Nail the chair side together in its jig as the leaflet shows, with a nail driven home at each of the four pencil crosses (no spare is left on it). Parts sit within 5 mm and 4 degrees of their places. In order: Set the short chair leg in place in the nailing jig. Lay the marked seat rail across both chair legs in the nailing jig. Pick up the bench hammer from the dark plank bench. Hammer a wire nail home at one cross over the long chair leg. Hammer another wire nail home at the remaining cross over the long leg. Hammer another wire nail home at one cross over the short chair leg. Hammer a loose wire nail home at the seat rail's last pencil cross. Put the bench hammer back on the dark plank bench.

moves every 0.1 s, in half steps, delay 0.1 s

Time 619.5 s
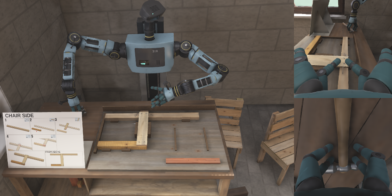C538 R364770562500600500459500591044t518471631i519531631m481530631r481470631e369673627 L490731535406534501501500600112t519591616i519409617m481487631r481513631e599724584

R503492505t500505500i500495500m500495500r500505500
Rt500505500i500495500m500495500r500505500
Rt500505500i500495500m500495500r500505500
R502498501t500505500i500495500m500495500r500505500
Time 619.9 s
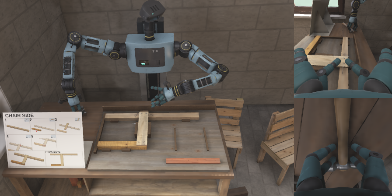C538 R364769563500600500459500591034t518476631i519526631m481526631r481475631e369672627 L490731535406534501501500600112t519591616i519409617m481487631r481513631e599724584

Rt500505500i500495500m500495500r500505500
Rt500505500i500495500m500495500r500505500
Rt500505500i500495500m500495500r500505500
Rt500499500i500495500m500495500r500505500
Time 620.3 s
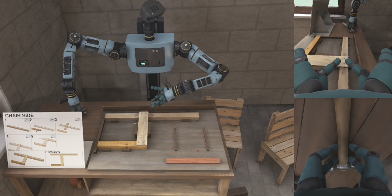C538 R364769562500600500459500591022t518482631i519520631m481520631r481481631e369673627 L490731535406534501501500600112t519591616i519409617m481487631r481513631e599724584

Rt500499500i500495500m500501500r500502500
Rt500505498i500493498m500493498r500507498
Rt500517494i500478490m500477490r500522490
R502496501t500525488i500466480m500464480r500535480
R502492501t500526486i500462476m500462476r500538476
R502478501
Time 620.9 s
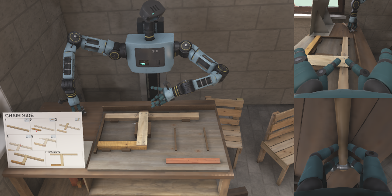C538 R364769562500600500459500591016t518484630i519517631m481518631r481483631e369672627 L490731535406534501501500600112t519591616i519409617m481487631r481513631e599724584

R503460503t500525487
R503434503
R503416503
R500422503
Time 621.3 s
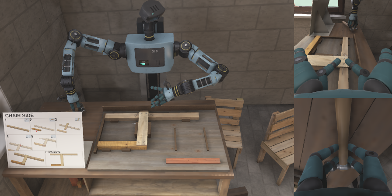C538 R364762562500600500459500591016t518485630i519517631m481518631r481483630e370670629 L490731535406534501501500600112t519591616i519409617m481487631r481513631e599724584

R502442501
R502466501
hold
hold
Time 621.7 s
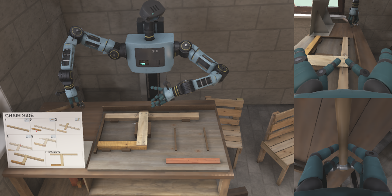C538 R364753562500600500459500591016t519485630i519517631m481518631r481483630e372666632 L490731535406534501501500600112t519591616i519409617m481487631r481513631e599724584

hold
R503494503500494500500
R505490504500488500500e501496498
R505484507499476502500e502494504
R506478508499464502500e502496510
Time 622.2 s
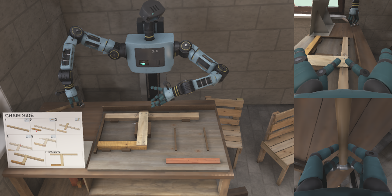C538 R365752563500600500454500589016t519485630i519517631m481518631r481483630e373665632 L490731535406534501501500600112t519591616i519409617m481487631r481513631e599724584

R506476508500454500500e500502513
R507474511500450500500e498504514
R507474511500450500500e498504514
R507474511500450500500e498502514
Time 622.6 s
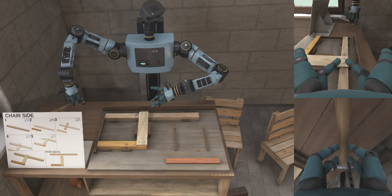C538 R365749564500600500432500573016t519485630i519517631m481518631r481483630e373665635 L490731535406534501501500600112t519591616i519409617m481487631r481513631e599724584

R507474511500450500500e498504514
R506472508500450500500e498504514
R508472509500448500500e500504513
R508472509500448500500e500504513
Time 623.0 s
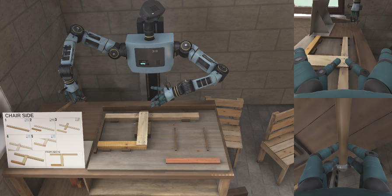C538 R366745565500600500415500552016t519485630i519517631m481518631r481483630e372666638 L490731535406534501501500600112t519591616i519409617m481487631r481513631e599724584

R507474511500450500500e498504514
R505474510500450500500e498504511
R505474510500450500500e498504511
R508474509500450500500e499504510
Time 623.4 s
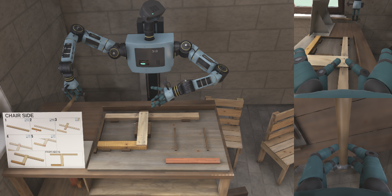C538 R367740567500600500402500518016t519485630i519517631m481518631r481483630e372666641 L490731535406534501501500600112t519591616i519409617m481487631r481513631e599724584

R508474509500450500500e498504511
R508476509500450500500e498506511
R507478511500450500500e498506511
R508478512500450500500e499506510
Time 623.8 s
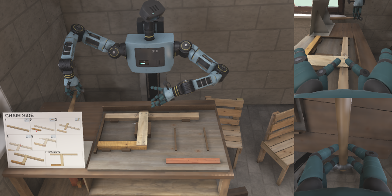C538 R368737568500600500401500487016t519485630i519517631m481518631r481483630e372667644 L490731535406534501501500600112t519591616i519409617m481487631r481513631e599724584

R508480512500448500500e499506510
R508480512500448500500e498506509
R508482512501450498500e498506509
R508482512501450498500
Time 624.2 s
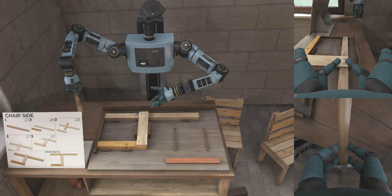C538 R368734569499600500408499460016t519485630i519517631m481518631r481483630e372668645 L490731535406534501501500600112t519591616i519409617m481487631r481513631e599724584

R509482511500450500500
R509480511500450500500
R507480511500450500500
R507480511500450500500
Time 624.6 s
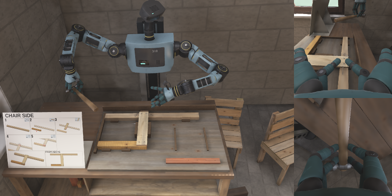C538 R370732571500600500425500434016t519485630i519517631m481518631r481483630e372669647 L490731535406534501501500600112t519591616i519409617m481487631r481513631e599724584

R508482512500450500500
R508482512500448500500
R508482512500448500500
R508480509500450500500
